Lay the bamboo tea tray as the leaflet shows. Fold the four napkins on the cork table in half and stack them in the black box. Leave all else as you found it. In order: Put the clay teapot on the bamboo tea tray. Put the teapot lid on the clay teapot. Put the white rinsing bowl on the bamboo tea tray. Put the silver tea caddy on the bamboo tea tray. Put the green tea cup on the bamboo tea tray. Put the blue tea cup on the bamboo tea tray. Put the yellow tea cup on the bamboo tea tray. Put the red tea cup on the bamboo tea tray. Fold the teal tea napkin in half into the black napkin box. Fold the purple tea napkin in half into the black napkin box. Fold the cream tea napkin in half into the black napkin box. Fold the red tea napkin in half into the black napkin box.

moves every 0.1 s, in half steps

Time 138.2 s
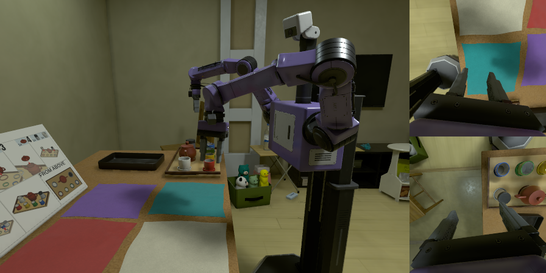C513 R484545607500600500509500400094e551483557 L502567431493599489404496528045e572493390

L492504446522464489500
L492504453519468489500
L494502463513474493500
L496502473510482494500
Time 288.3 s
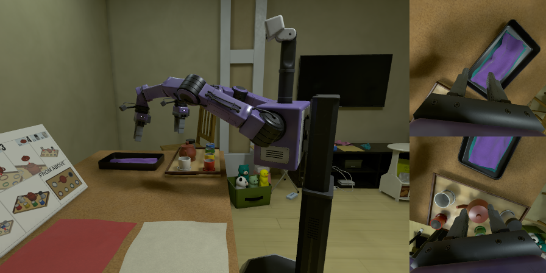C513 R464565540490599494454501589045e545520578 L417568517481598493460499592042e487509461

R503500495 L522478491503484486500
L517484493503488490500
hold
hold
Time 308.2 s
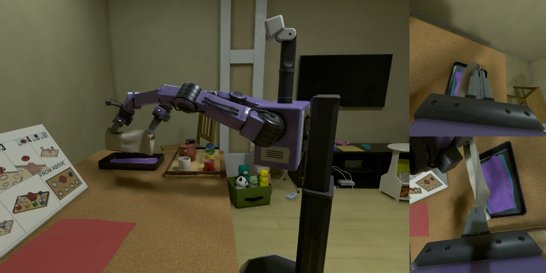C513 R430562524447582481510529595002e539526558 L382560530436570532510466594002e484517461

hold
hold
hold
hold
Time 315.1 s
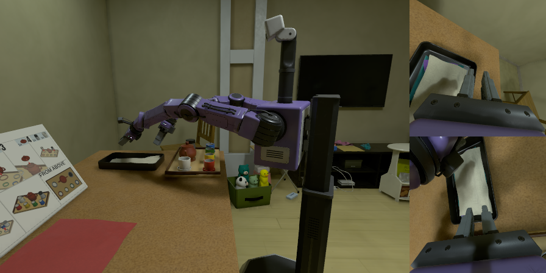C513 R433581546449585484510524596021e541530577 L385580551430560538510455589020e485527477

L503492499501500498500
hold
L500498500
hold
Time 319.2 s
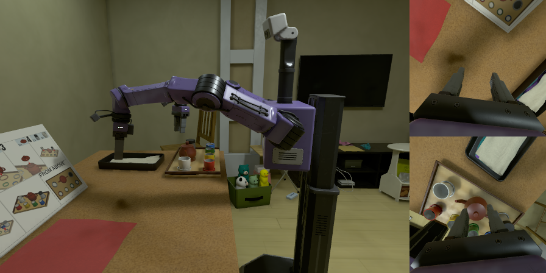C513 R463564537493600495436500577042e533512591 L417570451487599495466500594059e503511423

B500500579
B500500574
B500500566
R501500503 B500500557
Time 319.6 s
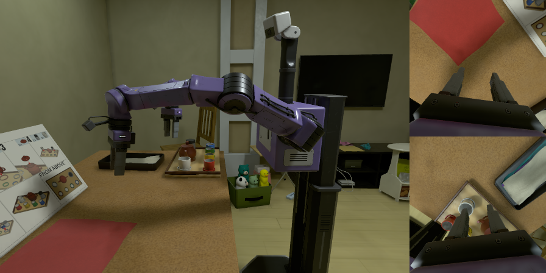C513 R457564508495600494421499562042e514512576 L430570414488599492447500585059e520511405

B500500545
L500500504 B500500532
R500500504 B500500517
L499500506
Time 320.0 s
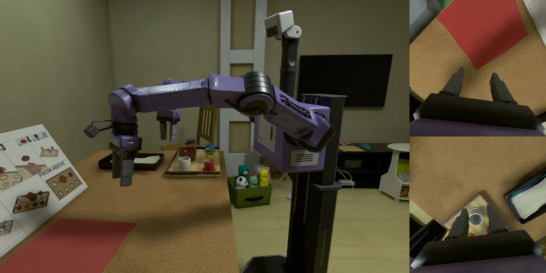C513 R457564494495600494416499554042e507512567 L439570398489599491439500579059e529511398

R499500506
R500500504 L498498504
hold
hold
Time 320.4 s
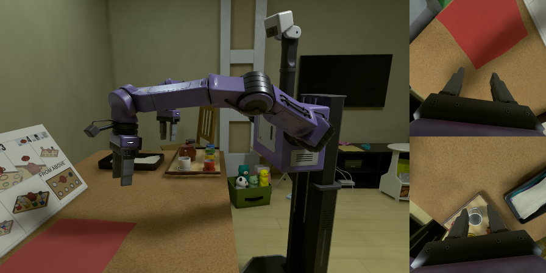C513 R457564495495600493416500554042e507512568 L439570399489599491439500579059e529511399

L500500500
hold
hold
L498510499
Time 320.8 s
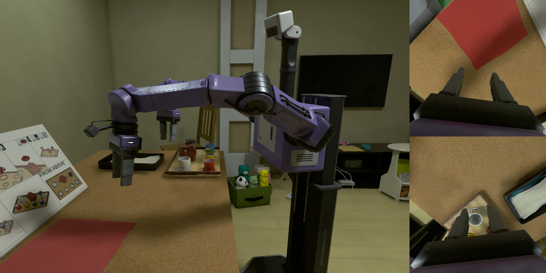C513 R457564495495600493416500554042e507512568 L439570399489599491439500579059e528511399

L494526495501500498500
L487550491
L481574488504500497500
L475594487505500496500
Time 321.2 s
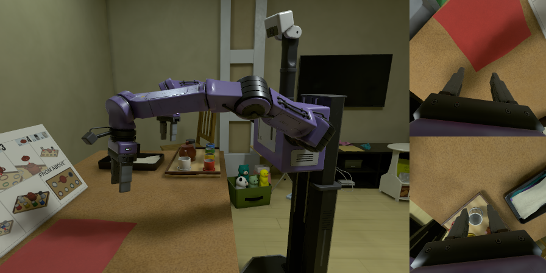C513 R457564495495600493416499554042e507512568 L437575398490599492439500579059e526514399

L472606484505500496500
L472608484505500496500
L476602485
L481588488502500496500
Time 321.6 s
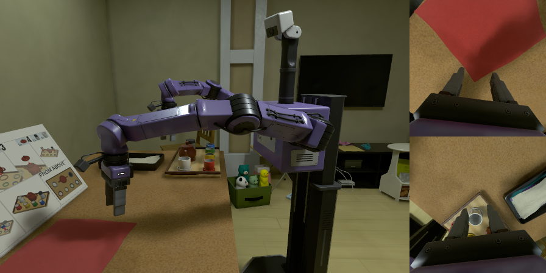C513 R457564495495600493416499554042e507512568 L433592396493600494439500579059e520526402

L487574491
L492562494501500498500
L493552496
L496544498503500499500
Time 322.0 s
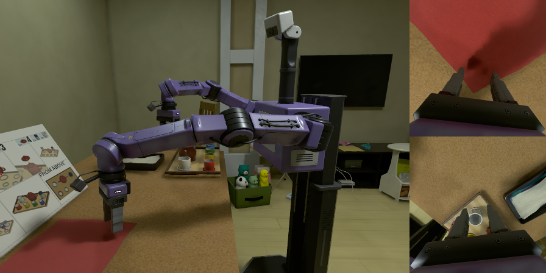C513 R457564495495600493416500554042e507512568 L431602395494600495439500579059e517534405

L496536498
L499524497
hold
L500506500
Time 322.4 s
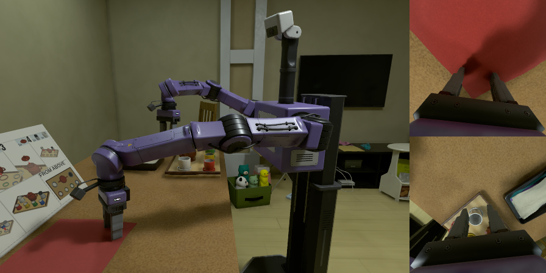C513 R457564495495600493416500554042e507512568 L431606394494600496439500579059e516538407

L500506500500500500497
hold
hold
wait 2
L504506505
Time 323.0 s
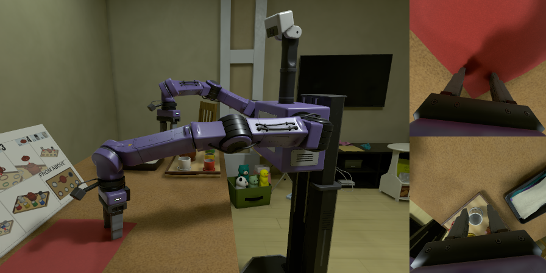C513 R457564495495600493416500554042e507512568 L431606394495600496439500579057e516538407

L511506510
L521506520500500500500
L532506530
L543506538
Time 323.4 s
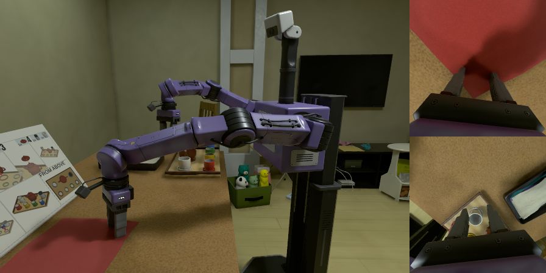C513 R457564495495600493416500554042e507512568 L434606397494600495439500579056e518533403

L551506544
L556506549501498498500e531444466
L558506550e532450469
L559506551
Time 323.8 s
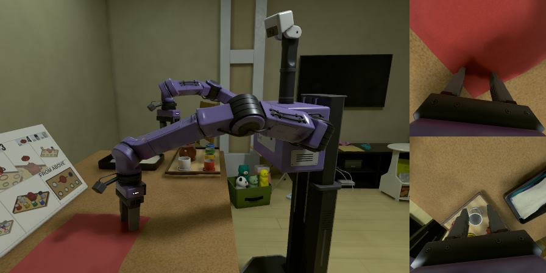C513 R457564495495600493416500554042e507512568 L441606404494600495438500578056e523524398

L559506551
L559506551501498498500
L559506551
L559506551
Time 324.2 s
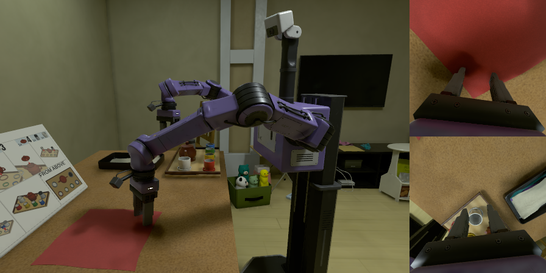C513 R457564495495600493416500554042e507512568 L449606411494600495437500578056e527517396

L559506551501498498500
L560506549
L559506551
L560506549501498498500
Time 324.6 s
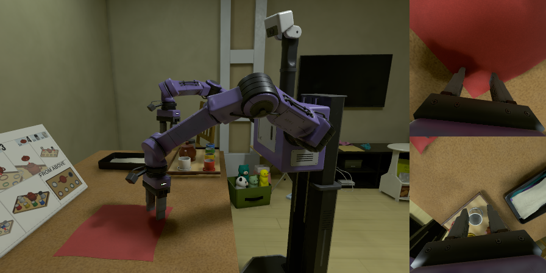C513 R457564495495600493416500554042e507512568 L458606418494600495437500578056e530512395

L559506551
L559506551
L559506551501498498500
L560506549
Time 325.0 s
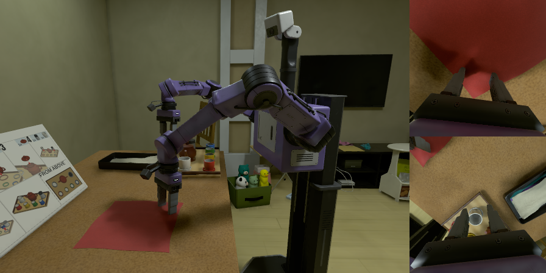C513 R457564495495600493416500554042e507512568 L466606425494600495436500577056e532507397

L560506549e512478506
L560506549501498498500
L559506551
L559506551
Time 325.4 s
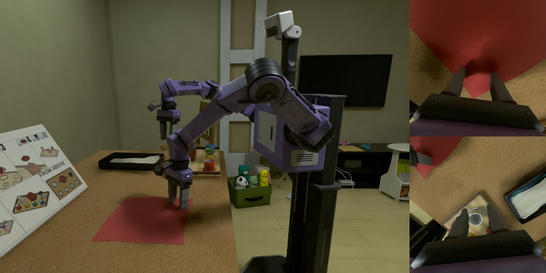C513 R457564495495600493416500554042e507512568 L474606432494600495436500577056e534503398

L559506551501498498500
L559506551
L559506551
L560506549501498498500
